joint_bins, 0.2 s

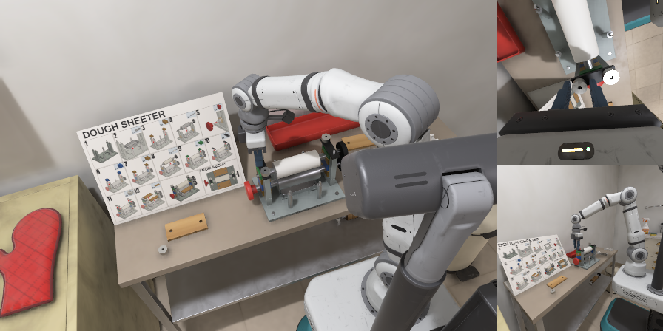R joints -29 10 106 0 64 133, 462 219 924, 0 0 -100, -97 24 0, 33. Torso joints 319. Base. Camera -227 367 1697, 65 -11 -75, -28 -95 -10

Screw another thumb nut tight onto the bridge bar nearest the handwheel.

128 128 128 128 128 44 76 128 128 128 128
